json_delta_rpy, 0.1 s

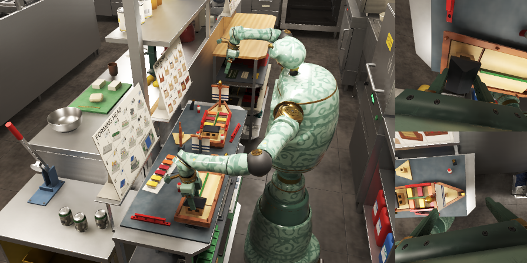R 428 -400 1178, 25 4 -97, 18 -98 0, 110. L 375 514 996, -17 -1 -98, 1 -100 0, 57. Base. Camera 67 1542 2081, 22 -79 -57, -97 -26 -2

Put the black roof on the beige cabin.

{"left": {"grip": 0.43}}
